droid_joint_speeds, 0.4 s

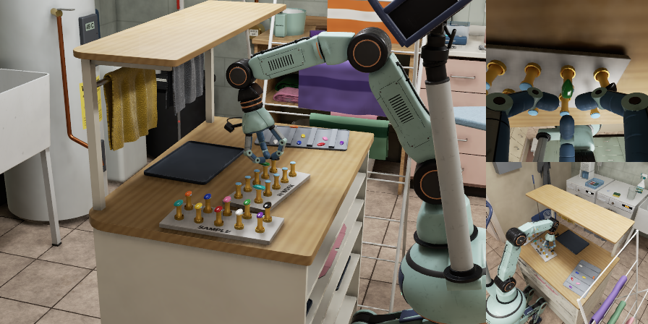R joints -1 13 85 2 88 126, 426 14 919, -32 4 -95, -56 -81 16, 22, tips 0 -19 132, 17 10 132, -16 9 132. Torso joints 82. Base. Camera -60 1735 1600, 29 -89 -36, -95 -31 0

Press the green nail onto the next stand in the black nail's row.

[-0.01, -0.05, 0.04, -0.01, -0.06, 0.01, 0.85, 0.000, 0.005, -0.001, -0.005, -0.002, 0.000, 0.005, -0.004, 0.001, 0.000, 0.000, 0.000, 0.000]
